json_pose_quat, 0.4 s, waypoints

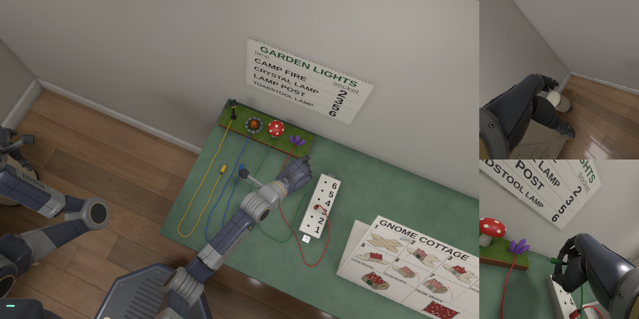R 702 -324 119, 52 -26 -81, 76 -31 58, 1, tips 17 34 106, 19 56 108, 7 44 63, -10 43 56, -22 41 51. L 368 418 264, 6 1 -100, -54 -84 -4, 96, tips 15 12 123, 21 -106 124, 4 -106 125, -13 -107 122, -28 -104 102. Base. Camera 276 -305 1287, 30 14 -94, 42 -91 0
{"right": {"position": [0.702, -0.324, 0.119], "rotation": [0.265, 0.794, 0.526, 0.149], "gripper": 0.001, "thumb": [0.017, 0.034, 0.106], "index": [0.019, 0.056, 0.108], "middle": [0.007, 0.044, 0.063], "ring": [-0.010, 0.043, 0.056], "little": [-0.022, 0.041, 0.051]}, "left": {"position": [0.368, 0.418, 0.264], "rotation": [0.014, -0.959, 0.282, -0.028], "gripper": 0.096, "thumb": [0.015, 0.012, 0.123], "index": [0.021, -0.106, 0.124], "middle": [0.004, -0.106, 0.125], "ring": [-0.013, -0.107, 0.122], "little": [-0.028, -0.104, 0.102]}, "base": [0.000, 0.000, 0.000]}

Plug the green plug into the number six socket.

{"right": {"position": [0.712, -0.355, 0.122], "rotation": [0.375, 0.639, 0.670, 0.050], "gripper": 0.000, "thumb": [0.018, 0.044, 0.101], "index": [0.020, 0.048, 0.103], "little": [-0.021, 0.041, 0.051]}, "left": {"position": [0.368, 0.418, 0.265], "rotation": [0.015, -0.959, 0.281, -0.028]}}
